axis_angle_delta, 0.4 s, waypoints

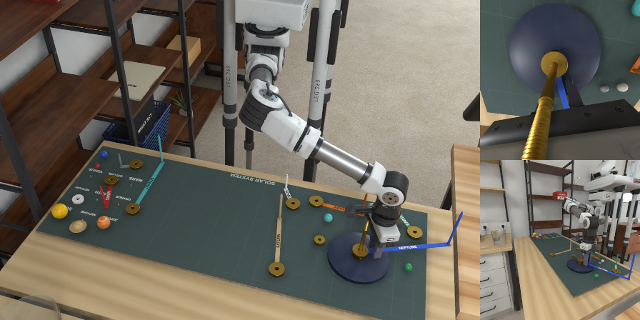R 654 414 46, 0 0 -100, -92 -39 0, 24. Base. Camera 1542 305 1086, -72 -21 -66, -29 96 0

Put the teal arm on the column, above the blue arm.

position: 0.0 -1.7 14.0; rotation: 0.09 -0.04 1.00 1.5
base: 0.0 0.0 0.0
